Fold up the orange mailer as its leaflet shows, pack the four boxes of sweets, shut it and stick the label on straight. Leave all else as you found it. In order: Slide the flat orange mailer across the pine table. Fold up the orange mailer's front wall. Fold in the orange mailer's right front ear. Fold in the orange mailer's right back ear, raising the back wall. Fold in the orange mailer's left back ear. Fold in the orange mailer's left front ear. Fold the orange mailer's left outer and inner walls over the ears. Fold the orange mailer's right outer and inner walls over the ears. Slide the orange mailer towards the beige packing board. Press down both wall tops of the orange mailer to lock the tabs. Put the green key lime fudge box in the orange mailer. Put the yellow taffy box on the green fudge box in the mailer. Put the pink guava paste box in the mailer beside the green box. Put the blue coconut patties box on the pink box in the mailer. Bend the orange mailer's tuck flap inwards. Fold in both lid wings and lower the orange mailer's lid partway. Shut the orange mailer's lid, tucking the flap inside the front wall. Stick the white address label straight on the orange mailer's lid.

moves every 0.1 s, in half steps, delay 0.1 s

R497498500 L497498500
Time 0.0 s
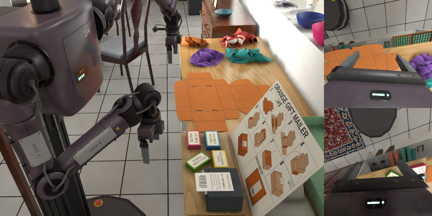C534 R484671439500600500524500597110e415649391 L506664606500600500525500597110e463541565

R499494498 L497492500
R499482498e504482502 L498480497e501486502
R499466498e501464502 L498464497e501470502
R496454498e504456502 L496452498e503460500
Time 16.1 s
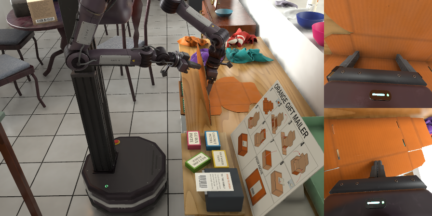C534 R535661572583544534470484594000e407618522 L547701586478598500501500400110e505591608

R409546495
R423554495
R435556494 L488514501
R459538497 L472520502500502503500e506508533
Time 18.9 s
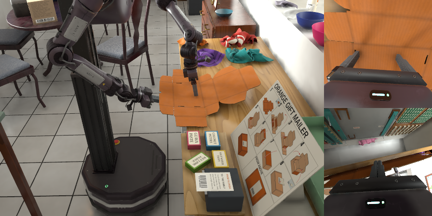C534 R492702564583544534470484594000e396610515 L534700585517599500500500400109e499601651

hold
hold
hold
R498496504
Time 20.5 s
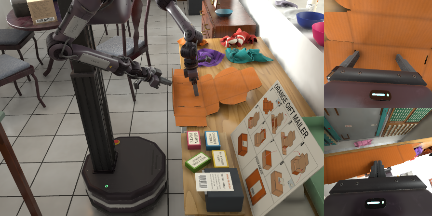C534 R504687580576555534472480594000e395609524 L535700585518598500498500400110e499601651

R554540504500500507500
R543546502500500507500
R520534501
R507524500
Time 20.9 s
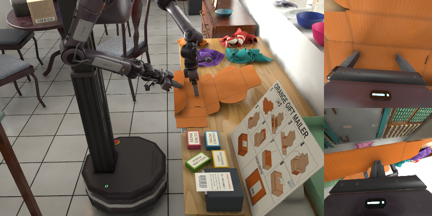C534 R515693580573559534474478594000e405616527 L535701585518598500499500400110e499601651

hold
R500518500499500506500
R483498500498502514500
R462476498494504523500
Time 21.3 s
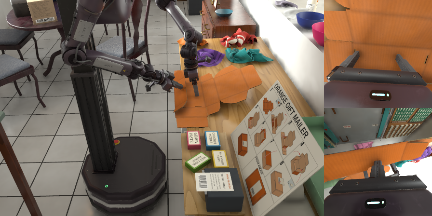C534 R516693580573559534474478594000e405616528 L535701585519598500499500400110e499601651

R446472496493506529500
R442478494491508529500
R438490492488508528500
R435502487488508528500e478484500
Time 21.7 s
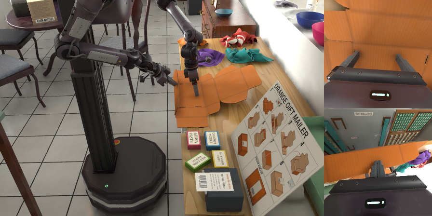C534 R506688580562573528482479596000e397610531 L535701585518598500499500400110e499601651

R432514477488508525500e484488487
R439520462490506524500
R462518436492504523500
R485514413490504524500
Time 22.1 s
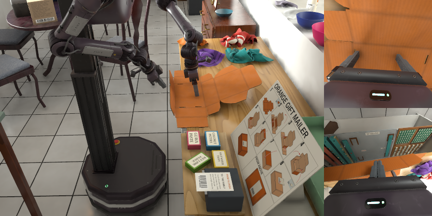C534 R493690575548586518491484598000e393607531 L535701585518598500499500400110e499601651

R497512402490504524500
R502514401490504524500
R507518402489504522500
R516520404488504521500
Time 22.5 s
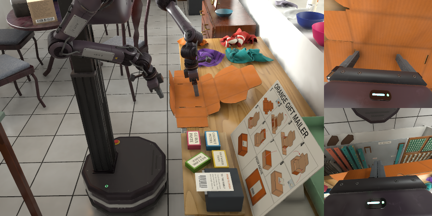C534 R491693555532594511496490599000e394608527 L535701585518598500499500400110e499601651

R519524406486504522500
R520522413488502521500
R513514445492502513500
hold
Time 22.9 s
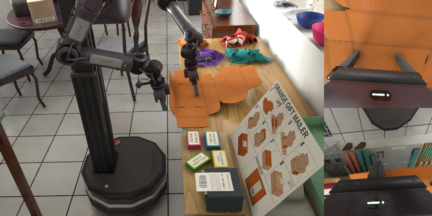C534 R494697537518598502500498600000e402614524 L535701585518598500499500400110e499601651

R499500498500500500500
hold
hold
R532502497500500490500
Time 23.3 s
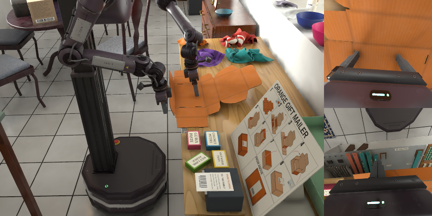C534 R495698533514599500500500600000e403615524 L535701585518598500499500400110e499601651

R565500496499502481500
R574490504500502486500
R566482515
R556480534
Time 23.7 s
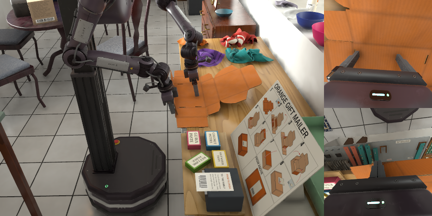C534 R506698532523597500501500600000e408618525 L535701585518598500499500400110e499601651

R545482554
R539486563
R530490564
R503500567
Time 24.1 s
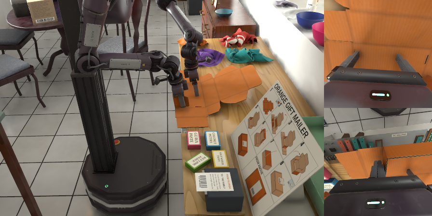C534 R517694542523597500501500600000e420623522 L535701585518598500500500400110e499601651

R474508564
R451516556
R446518545
R464512525
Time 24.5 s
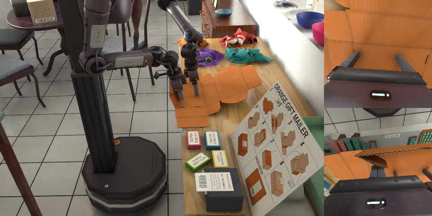C534 R514696556523597500501500600000e423624521 L535701585518598500500500400110e499601651

R491502504
R522492482
R547484462
R550482446
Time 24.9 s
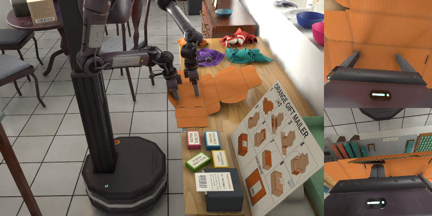C534 R511697558523597500501500600000e422624521 L535701585518598500500500400110e499601651

R537486438
R504494436
R478502440
R475506461
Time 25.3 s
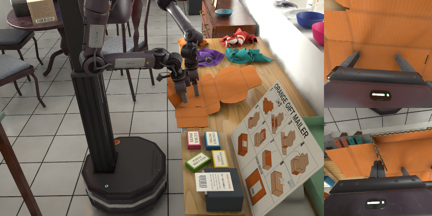C534 R518694545523597500501500600000e422624521 L535701585518598500500500400110e499601651

hold
hold
hold
hold
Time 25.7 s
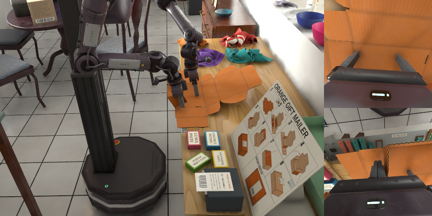C534 R515695540523597500501500600000e418623522 L535701585518598500500500400110e499601651

hold
hold
R500498500e505502469
Re510502442
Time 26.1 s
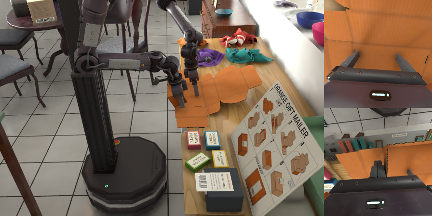C534 R515695540523597500501500600000e418623522 L535701585518598500500500400110e499601651

Re514502436
Re516500442
Re518496449
Re522494451
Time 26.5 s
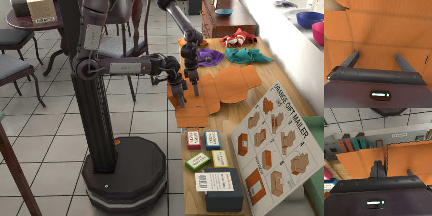C534 R515695540523597500501500600000e420623508 L535701585518598500500500400110e499601651

Re524496454
Re528496456
Re529494458
Re533492460
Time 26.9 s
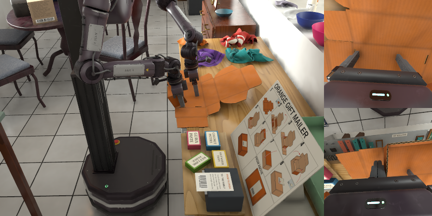C534 R515695540523597500501500600000e426622497 L535701585518598500500500400110e499601651

Re538490461
Re542490463
R518498495509496499537e530494477
R555494484527490493500e511504502
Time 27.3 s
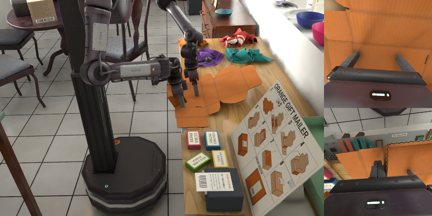C534 R516695540523597500500500600000e434619487 L535701585518598500500500400110e499601651

R580490475540488491500e512508514
R585490472545486491500e536504502
R587488471544484489500e558498491
R589488470544484489500
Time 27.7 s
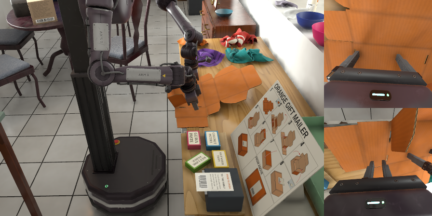C534 R531693535528592526491475597022e439620487 L535701585518598500500500400110e499601651

R588488472544486489500
R586490479542486490500
R570498492533490491500
R543508509518496495500
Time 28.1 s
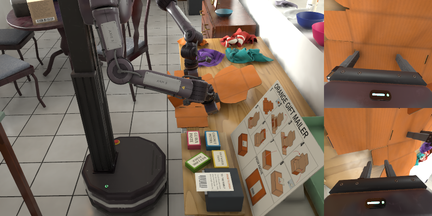C534 R552691529531574560477445580037e457618487 L535701585518598500500500400110e499601651

R517520525506498498500
R508524529
R506520523
R502510510
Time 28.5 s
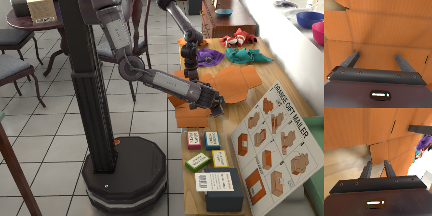C534 R556695533531570565475441576037e467617490 L535701585518598500500500400110e499601651

R498496504
R489480505
R480470509
R468464517
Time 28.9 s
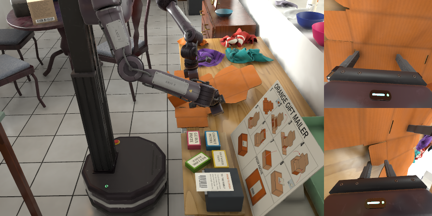C534 R556693534531570564475441577037e466618491 L535701585518598500500500400110e499601651

R459464529
R453468538
R456472545
R462478554499498496500
